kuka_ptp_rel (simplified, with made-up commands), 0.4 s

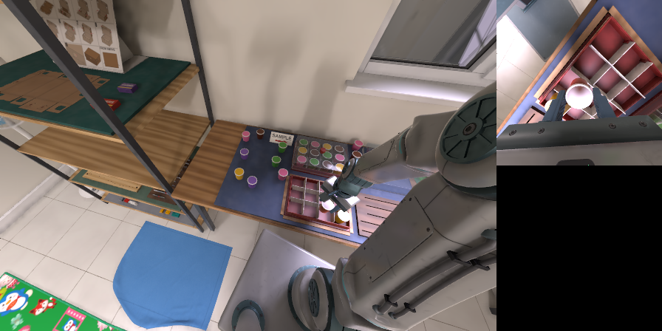R joints -19 11 -13 142 7 27 31, 363 40 119, 1 1 -100, 51 86 1, 45. Torso joints 502. Base. Camera -12 185 724, 52 29 -81, 48 -88 0

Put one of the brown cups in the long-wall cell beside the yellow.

PTP_REL {A1 1.49, A2 0.65, A3 -0.71, A4 0.46, A5 0.17, A6 -0.94, A7 -1.81}
GRIP(43.0)
